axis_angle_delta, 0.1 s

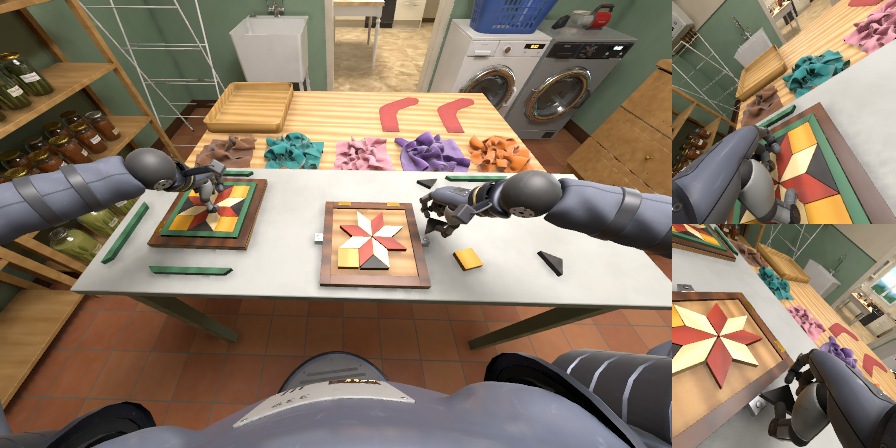R 431 -279 56, -1 4 -100, 95 30 1, 18, tips 17 24 107, 17 67 108, 6 45 63, -10 43 56, -22 42 51. L 581 267 44, 0 -3 -100, -100 -2 0, 35, tips 15 -12 111, 15 -81 112, 6 -43 74, -10 -40 66, -21 -39 59. Camera 124 -8 501, 60 -6 -80, -11 -99 0

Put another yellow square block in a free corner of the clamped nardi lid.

right position: -0.2 1.1 0.0; rotation: 0.02 0.01 1.00 8.9; gripper: 0.2; thumb: 0.0 0.7 -0.3; index: 0.1 -0.8 -0.3; middle: 0.0 -0.1 0.0; ring: 0.0 -0.1 0.0; little: 0.0 0.0 0.0
left position: 3.0 4.8 0.0; rotation: 0.35 -0.18 0.92 1.6; thumb: 0.0 0.0 0.0; index: 0.0 0.0 0.0; middle: 0.0 0.0 0.0; ring: 0.0 0.0 0.0; little: 0.0 0.0 -0.1
